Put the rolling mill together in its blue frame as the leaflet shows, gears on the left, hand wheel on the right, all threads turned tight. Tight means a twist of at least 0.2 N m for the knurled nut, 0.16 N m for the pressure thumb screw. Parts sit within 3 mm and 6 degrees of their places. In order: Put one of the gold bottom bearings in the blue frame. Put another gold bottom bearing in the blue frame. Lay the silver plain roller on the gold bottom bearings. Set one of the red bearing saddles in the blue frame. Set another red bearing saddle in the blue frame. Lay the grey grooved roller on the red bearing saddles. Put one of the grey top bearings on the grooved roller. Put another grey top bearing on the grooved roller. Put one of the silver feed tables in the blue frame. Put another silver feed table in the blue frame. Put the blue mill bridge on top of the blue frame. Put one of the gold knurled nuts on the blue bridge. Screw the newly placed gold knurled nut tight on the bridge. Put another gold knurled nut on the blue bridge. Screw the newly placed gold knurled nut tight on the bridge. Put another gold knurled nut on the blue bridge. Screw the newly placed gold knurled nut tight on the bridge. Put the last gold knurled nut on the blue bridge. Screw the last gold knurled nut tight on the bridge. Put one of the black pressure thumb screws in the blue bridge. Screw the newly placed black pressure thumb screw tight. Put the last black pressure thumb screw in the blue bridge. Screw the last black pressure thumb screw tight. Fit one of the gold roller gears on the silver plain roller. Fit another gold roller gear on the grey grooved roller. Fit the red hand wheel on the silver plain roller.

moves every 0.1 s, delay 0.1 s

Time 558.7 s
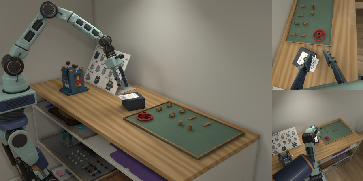C521 R482661688538591481454501411048e383554694

R536515464500496500500
R530516471500497500500
R522515479
R514514490500499499500
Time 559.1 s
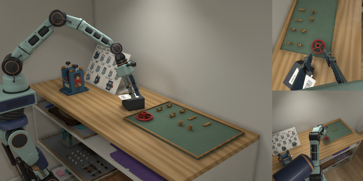C521 R497668673537591482458499409048e395564686

R508511497
R504507499
R501504500
R500502500
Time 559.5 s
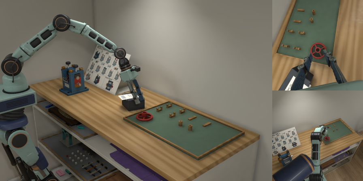C521 R500672671538591482458500409048e397567685

hold
hold
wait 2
R502507499
R505515498
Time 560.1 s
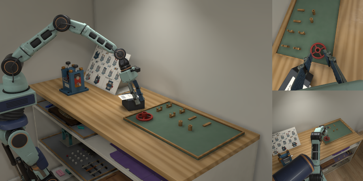C521 R500673671538591482458500409048e398568685

R508524497
R510528496
R511529495
R510525495
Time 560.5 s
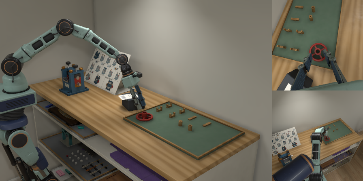C521 R504684669538591482458500409048e404576684

R507519496
R505513497
R503506499
hold
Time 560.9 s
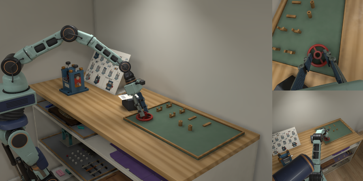C521 R507691668538591482458500409048e406581683

hold
R500499500501499500473
hold
R500500499500500500500
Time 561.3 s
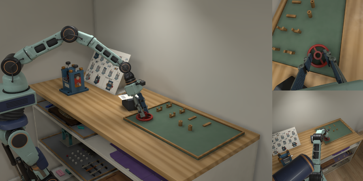C521 R507691668538591483459500409047e406581683

hold
hold
hold
hold
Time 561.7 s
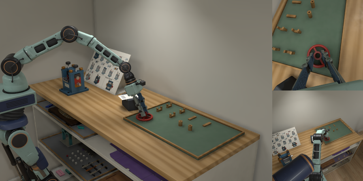C521 R507691668538591483459500409030e406581683

hold
R500493501
R499483502500500501500
R492470508503501503500
R482462517507502506500e486474490
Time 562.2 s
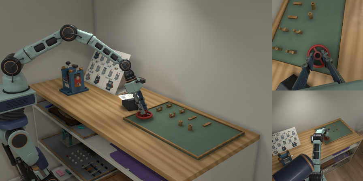C521 R506684670536592484458501409030e404577682

R470464527511503510500e484473488
R461471534513504513500e485476489
R456477538515505515500
R456478539515505516500
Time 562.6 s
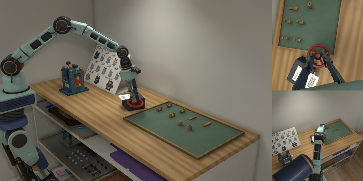C521 R492672681522597498454509412030e399568679

R456479539515505516500
R455482540515505517500
R453486541515505518500
R452491542515504518500
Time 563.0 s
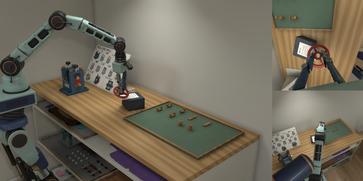C521 R470664701496598521443516419030e393561675

R452497542514504518500
R453502541514505519500
R453508542514505519500
R454513541514504518500
